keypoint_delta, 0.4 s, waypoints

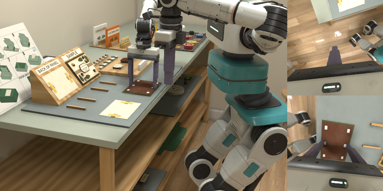R 8 599 1698, 0 100 0, -95 0 33, 97. L 86 420 1231, 1 100 0, 44 0 90, 0. Base. Camera 626, 1 36 93, 100 -2 0

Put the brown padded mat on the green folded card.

R498501500496500502505500500 L500500500 B500500500
